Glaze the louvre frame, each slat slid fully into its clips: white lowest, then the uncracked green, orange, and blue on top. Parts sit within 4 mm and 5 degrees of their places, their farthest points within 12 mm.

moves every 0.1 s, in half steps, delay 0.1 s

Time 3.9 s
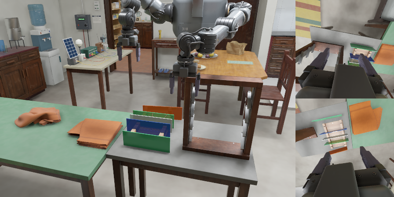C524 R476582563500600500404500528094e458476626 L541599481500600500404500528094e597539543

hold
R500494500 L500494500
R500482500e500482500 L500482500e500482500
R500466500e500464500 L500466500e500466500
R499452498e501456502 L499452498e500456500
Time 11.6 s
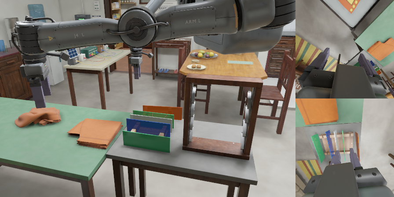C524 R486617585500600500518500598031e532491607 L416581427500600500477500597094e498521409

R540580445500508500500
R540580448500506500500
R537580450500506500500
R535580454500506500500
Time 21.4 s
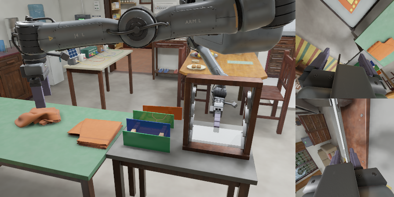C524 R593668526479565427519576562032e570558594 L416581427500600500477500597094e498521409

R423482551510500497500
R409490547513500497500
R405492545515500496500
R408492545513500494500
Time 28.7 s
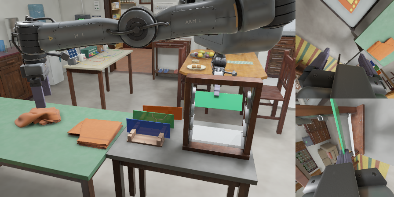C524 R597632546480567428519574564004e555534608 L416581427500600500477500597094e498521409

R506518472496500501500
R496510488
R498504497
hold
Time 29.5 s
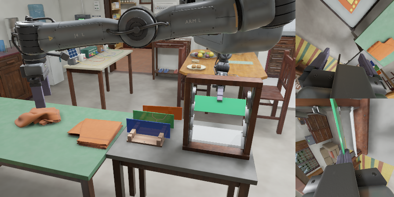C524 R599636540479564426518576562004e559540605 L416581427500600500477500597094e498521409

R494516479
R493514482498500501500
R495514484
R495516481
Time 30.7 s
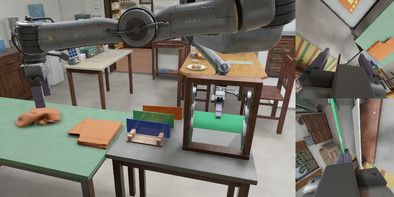C524 R593652522479564426518577562004e562552599 L416581427500600500477500597094e498521409

R496510488
R496510488
R495514484
R494518479
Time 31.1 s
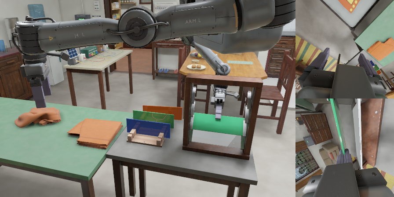C524 R593653521479564426518577561004e563554598 L416581428500600500477500597094e498521409

hold
hold
R496510488
R499504496500500500520
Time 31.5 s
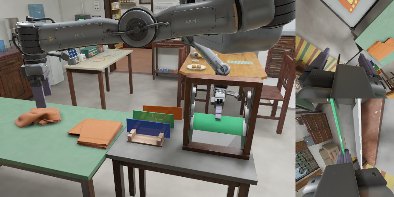C524 R593653521479564426518577561004e563554598 L416582428500600500477500597094e498521409

R498502497
hold
R498502497
hold
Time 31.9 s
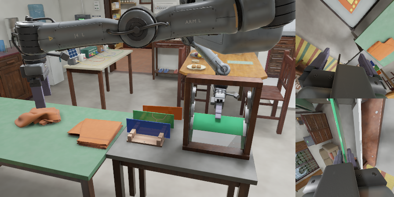C524 R593653520479564426518577561023e563554598 L416581427500600500477500597094e498521409

hold
R502498503500500500508
R506488513
R508476529e487482513
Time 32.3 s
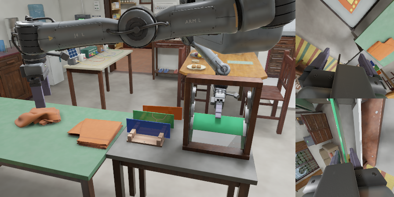C524 R593653521479564426518577561032e563554598 L416581427500600500477500597094e498521409

R503466552503500498500
R490466567507498499500
R473476578513498497500
R454490580517498496500
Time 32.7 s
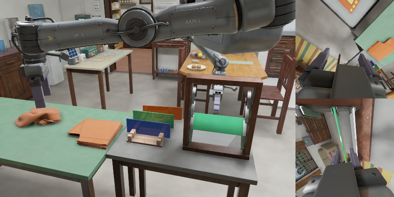C524 R592646533480567429518574565032e559547603 L416581427500600500477500597094e498521409

R438502580522498495500
R432508578523496494500
R429512577523496494500
R428514576523496494500
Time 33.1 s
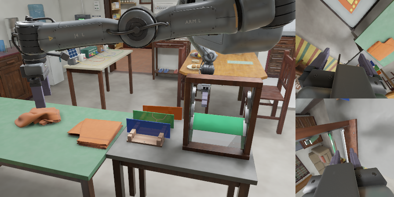C524 R578646550484579440519562576032e548533608 L416581427500600500477500597094e498521409

R428514576526498494500
R426514577526498494500
R425516576525496493500
R425516576525496493500
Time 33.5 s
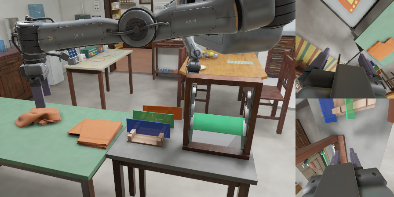C524 R562650567489589456520545587032e540521610 L416581427500600500477500597094e498521409

R426516577526496494500
R426516577526496494500
R425518576526496494500
R426518574526496494500
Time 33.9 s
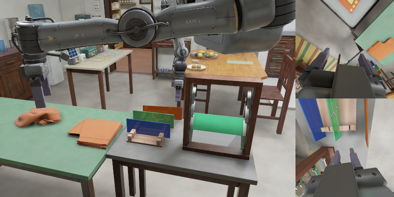C524 R545653584494597475518526595032e535513610 L416581427500600500477500597094e498521409

R431522571526498494500
R433528567523498494500
R441538557521498494500
R452544546517498496500
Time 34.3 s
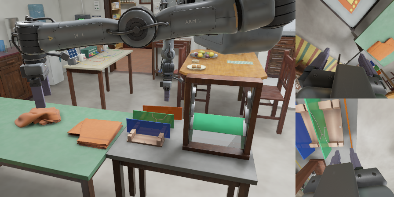C524 R529659599498600493517508598032e534513609 L416581427500600500477500597094e498521409

R471542528512498498500
R487534513
R497518505
hold
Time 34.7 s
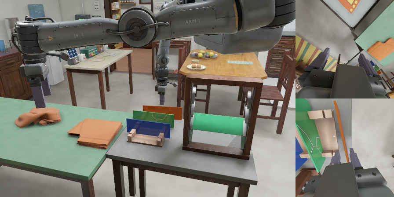C524 R524667605500600499516501599032e534522608 L416581427500600500477500597094e498521409

R500500500
hold
R502502499
R502514499
R500528500
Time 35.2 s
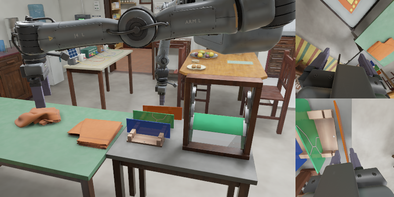C524 R524668605500600500516500599032e534523608 L416581427500600500477500597094e498521409

R500536500
R500538500
R500534500502500499500
R500528500
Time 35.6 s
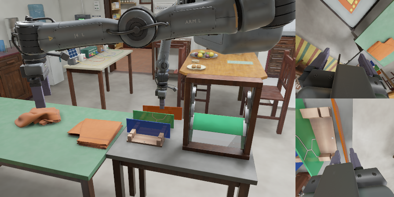C524 R524676605500600500516500599032e535530607 L416581427500600500477500597094e498521409

hold
R500504500
hold
R500500500500500500468
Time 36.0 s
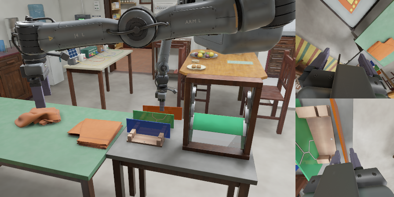C524 R524679605500600500516500599032e535534606 L416581427500600500477500597094e498521409

hold
hold
hold
hold
hold
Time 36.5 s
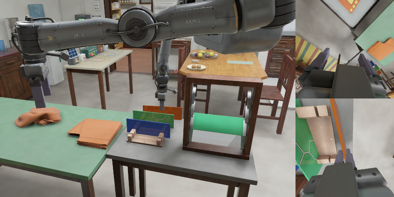C524 R524679605500600500516500599005e535534606 L416581427500600500477500597094e498521409

hold
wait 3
R500480500
R500456500
R497436502
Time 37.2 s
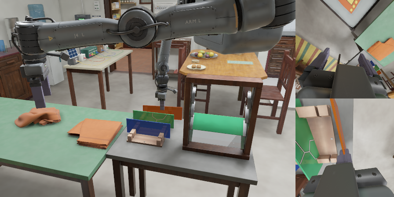C524 R524677604500600500516500599004e535532606 L416581427500600500477500597094e498521409

R500422500498500501500
R511418491496500501500
R526422484491500502500
R543428471484502503500
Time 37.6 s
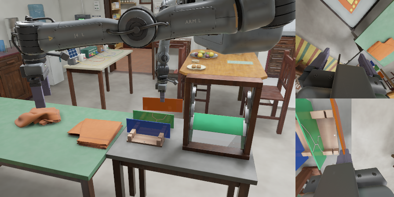C524 R525661604500600499516501599004e534516609 L416581427500600500477500597094e498521409

R558434461480502503500
R569442452477502506500e507452499
R577446449474504506500e506468498
R582446445472504507500e503480498
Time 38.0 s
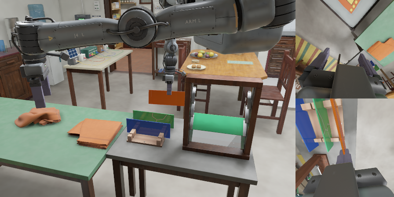C524 R537647596496599485517515597004e534502609 L416581427500600500477500597094e498521409

R583446444472504507500
R582448442474504506500
R582452442473502504500
R583452441473502504500
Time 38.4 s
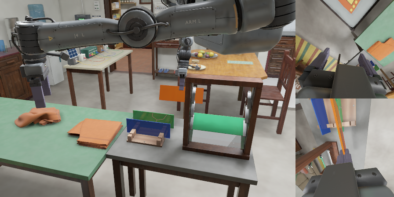C524 R555635584491593465519536591004e534499609 L416581427500600500477500597094e498521409

R583450441474504506500
R582452439474504506500
R582452439474504506500
R581454438475504507500
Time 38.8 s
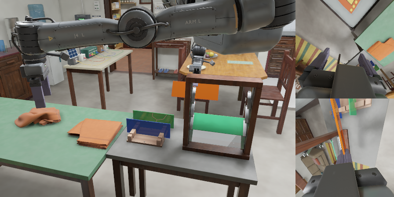C524 R573624571486584448519554582004e537506610 L416581427500600500477500597094e498521409

R580458436477502506500
R574464436477502503500
R566470435478502505500
R552486430481502505500
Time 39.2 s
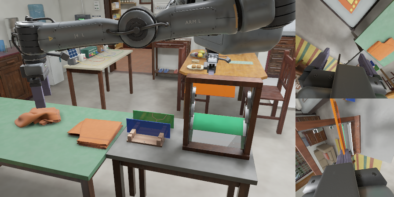C524 R592614555481571432519570569004e546523610 L416581427500600500477500597094e498521409

R537502432484502503500
R516512446
R502516465
R497512484
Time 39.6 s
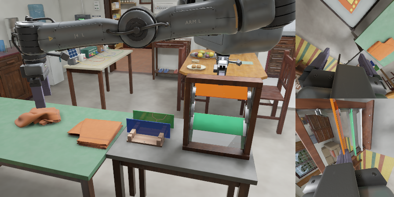C524 R599615543479565427518576562004e551531609 L416581427500600500477500597094e498521409

R498502494498500501500
R498498501
hold
hold
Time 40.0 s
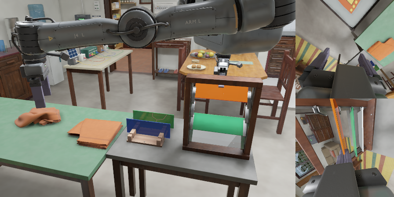C524 R599616541479565427518576562004e552532609 L416581427500600500477500597094e498521409

hold
R497508490
R493516482497500500500
R492518478
